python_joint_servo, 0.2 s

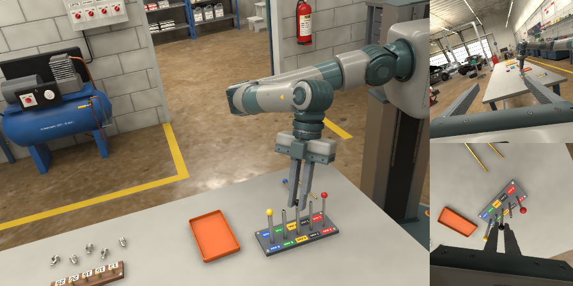R joints -6 85 24 118 75 -100 65, 464 -611 118, 25 -23 -94, 68 73 0, 15. L joints 46 33 -20 124 -84 58 -22, 542 36 290, 19 -98 -7, -97 -18 -15, 128. Torso joints 618. Camera 1068 -781 664, -87 0 -50, 8 99 -15
right.servo_j([-0.100, 1.487, 0.410, 2.052, 1.315, -1.750, 1.143])
right.gripper.move(0.015)
left.servo_j([0.804, 0.570, -0.341, 2.170, -1.468, 1.014, -0.392])
left.gripper.move(0.128)
torso.move(0.618)

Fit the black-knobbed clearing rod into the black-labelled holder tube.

right.servo_j([-0.074, 1.530, 0.423, 2.036, 1.367, -1.767, 1.142])
right.gripper.move(0.011)
